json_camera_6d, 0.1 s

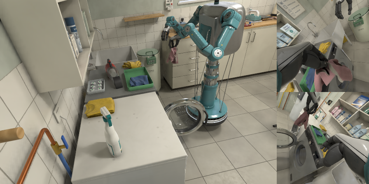R 276 -544 1723, -5 94 35, -58 25 -77, 40, tips 15 20 125, 21 74 126, 4 74 125. L 300 -377 1437, -4 79 62, 82 38 -43, 0, tips 13 -39 125, 21 -49 125, 4 -51 124. Base. Camera 1555, -10 -84 -53
{"right": {"position": [0.276, -0.544, 1.723], "rotation": [0.810, 0.245, -0.533, -0.585, 0.254, -0.770], "gripper": 0.040, "thumb": [0.015, 0.020, 0.125], "index": [0.021, 0.074, 0.126], "middle": [0.004, 0.074, 0.125]}, "left": {"position": [0.300, -0.377, 1.437], "rotation": [0.574, -0.488, 0.657, 0.818, 0.381, -0.432], "gripper": 0.000, "thumb": [0.013, -0.039, 0.125], "index": [0.021, -0.049, 0.125], "middle": [0.004, -0.051, 0.124]}, "base": [0.000, 0.000, 0.000]}

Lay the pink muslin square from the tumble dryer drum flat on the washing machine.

{"right": {"position": [0.276, -0.544, 1.723], "rotation": [0.810, 0.245, -0.533, -0.585, 0.254, -0.770], "gripper": 0.040, "thumb": [0.015, 0.019, 0.125], "index": [0.021, 0.074, 0.126], "middle": [0.004, 0.074, 0.125]}, "left": {"position": [0.299, -0.377, 1.437], "rotation": [0.574, -0.488, 0.657, 0.818, 0.380, -0.432], "gripper": 0.000, "thumb": [0.019, -0.075, 0.107], "index": [0.019, -0.027, 0.114], "middle": [0.005, -0.041, 0.119]}, "base": [-0.030, 0.039, 0.000]}
